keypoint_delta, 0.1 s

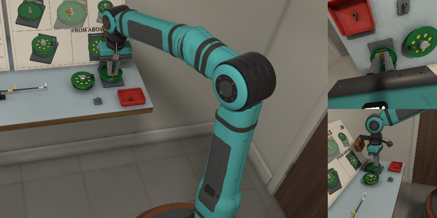R -26 984 1147, 0 100 0, -95 0 -32, 13. Camera 1030, 12 70 70, 99 -16 0

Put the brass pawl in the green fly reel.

R501503500488501495513501504
